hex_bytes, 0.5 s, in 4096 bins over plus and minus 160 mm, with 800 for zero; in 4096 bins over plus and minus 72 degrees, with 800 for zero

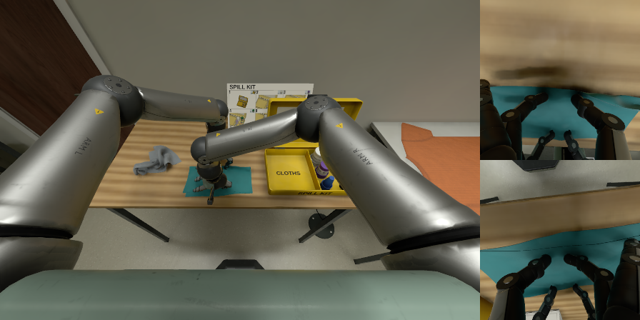R -97 630 342, -1 97 24, -100 -2 3, 19, tips 0 -23 143, 23 98 134, 0 13 143, -23 98 133. L -96 629 450, -2 99 -14, 100 1 -3, 36, tips 0 27 144, 23 -102 129, 0 -26 146, -23 -102 129. Base. Head 0 52. Camera 647, 0 79 61, 100 0 0

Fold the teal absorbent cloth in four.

7FA8007EF8098027FFFFF8008677F080078C84780079A7EF80077B85280680A7CB7F47FF803D6C8007AA7FE8008008008008597FE800800800800800800800800
